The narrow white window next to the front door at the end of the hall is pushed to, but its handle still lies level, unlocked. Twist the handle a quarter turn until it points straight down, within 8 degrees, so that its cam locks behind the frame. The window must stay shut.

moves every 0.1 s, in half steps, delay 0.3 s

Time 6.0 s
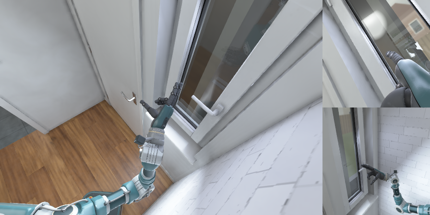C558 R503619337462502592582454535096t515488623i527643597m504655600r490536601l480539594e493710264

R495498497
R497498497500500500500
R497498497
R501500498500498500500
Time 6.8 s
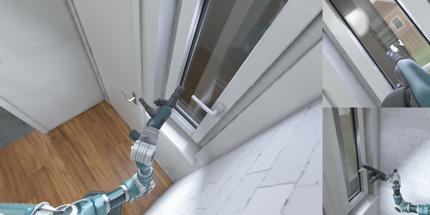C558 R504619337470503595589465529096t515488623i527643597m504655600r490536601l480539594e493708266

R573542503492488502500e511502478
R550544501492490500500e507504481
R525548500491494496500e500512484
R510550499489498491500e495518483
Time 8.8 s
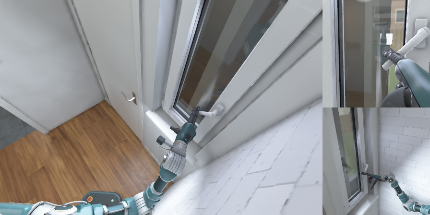C558 R539664331494560580572448545096t515488623i533640601m527655596r490536601l480539594e497715242

R547516473505518497500e494510477
R543512474506516498500m487507494e496506478
R539506475509512502500e497504482
R537504476509510504500m487506494e498504486
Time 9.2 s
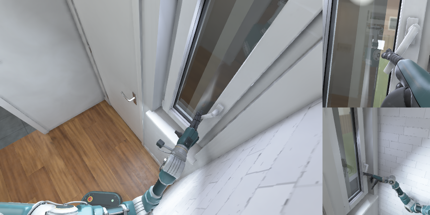C558 R545669328508561579568439541096t515488623i533637603m528654598r490536601l480539594e495719238

Rm487506494e500502494
R526498481507510511500
R525496479m488503499
R525496477m488503501
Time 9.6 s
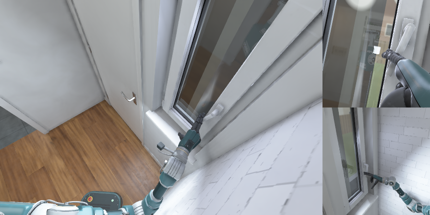C558 R548671327515559579565434538096t515488623i533639602m528653598r490536601l480539594e495719232

Rm488501503
R523498479508508512500m488500505
R526500483513512511500
R531504483521516507500
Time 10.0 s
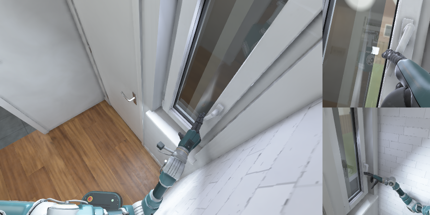C558 R549671327516559579565433537096t515488623i533638603m529652599r490536601l480539594e495720231

R532506487526520503500
R529504492526520503500m488505496
R526502497525520501500m488507495
R527502493525520501500m488507495
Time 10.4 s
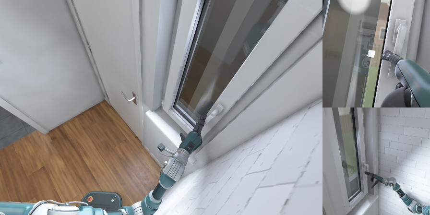C558 R552671325522552582564429528096t515488623i533634606m529650602r490536601l480539594e492723232

R525498487520516505500m488507494
R524496481m488507495
Rm488506495
Rm488508493
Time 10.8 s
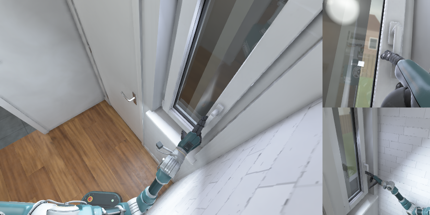C558 R554672328532543584562423516096t515488623i534635605m529649602r490536601l480539594e487728236

R520494480m488507495
R498494501511502511500m488510491
R470492527512498513500m488511490
R440492537511494511500m488510490
R414494536508490508500m487506495e463522541
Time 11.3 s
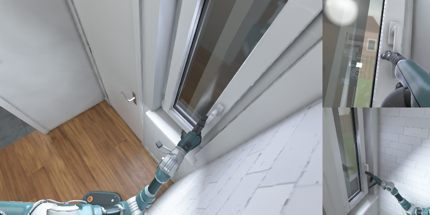C558 R554673328533543584561423515096t515488623i534636605m529649602r490536601l480539594e487728236

R392496515503486505500m487498504e462528512
R384496492502484501500m487494509e465528487
R398498468502486501500m493494508e470526467
R421498455501488502500m498497504e477520461
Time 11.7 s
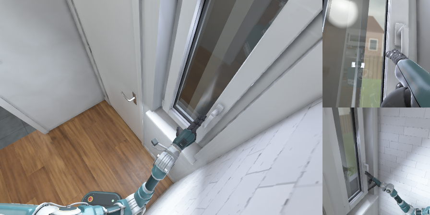C558 R545672333528541587564425514096t515488623i527643597m515660592r490536601l480539594e482732242

R455500464m501498502e490510470
R483500484
R501500496
hold
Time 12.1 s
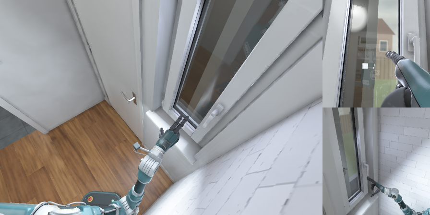C558 R523672329519540590564425520096t515488623i527643597m503654601r490536601l480539594e475737238

hold
R495498497
hold
hold
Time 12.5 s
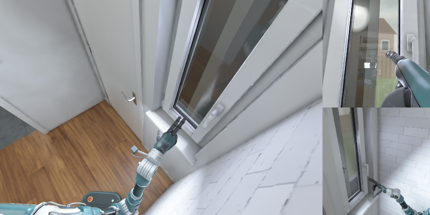C558 R522672327518540590564426521096t515488623i527643597m504653602r490536601l480539594e475738236

hold
hold
hold
hold
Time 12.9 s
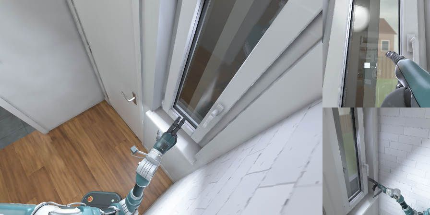C558 R522672327518540590563426521096t515488623i527643597m504653602r490536601l480539594e474738236

hold
hold
hold
hold
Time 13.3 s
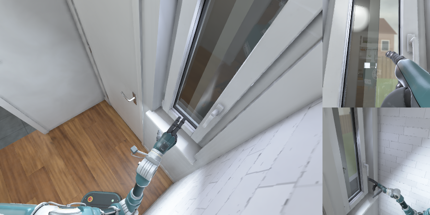C558 R522672327518540590563426521096t515488623i527643597m504653602r490536601l480539594e474738236

hold
hold
hold
hold
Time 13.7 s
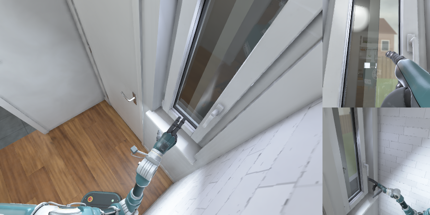C558 R522672327518540590563426521096t515488623i527643597m504653602r490536601l480539594e474738236

done
